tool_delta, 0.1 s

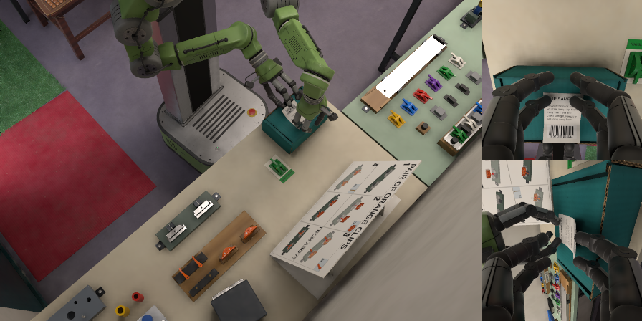R 167 1252 721, 61 48 -63, -33 88 35, 31, tips 18 -23 147, 18 24 146, -18 23 147, -18 -23 147. L 230 1274 653, 6 100 -6, -71 0 -70, 19, tips 19 17 147, 18 -18 146, -18 -22 147, -18 19 147. Base. Camera 1364, 1 93 38, 100 -1 0

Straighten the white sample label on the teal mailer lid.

R499501499500500500500t500501500i500500500m500500500r500500500 L497499510500500500499t500500500i500500500m500507499r500496500 B500500500
